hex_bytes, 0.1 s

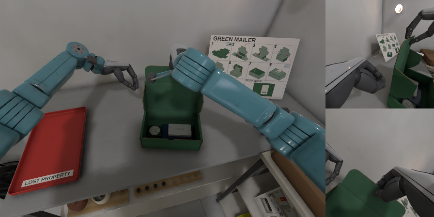R 37 301 450, -8 88 46, 5 -46 89, 0, tips 16 42 124, 22 54 125, 7 53 126. L -115 400 479, 54 74 -39, -59 0 -81, 0, tips 15 -43 123, 21 -53 125, 4 -50 125. Base. Head 0 48. Camera 1410, 0 74 67, 100 0 0

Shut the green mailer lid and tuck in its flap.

7FA7A37E16D07F17CEFFF800800800800800800800800800800800800800800800FF4800800800800800800800800800800800800800800
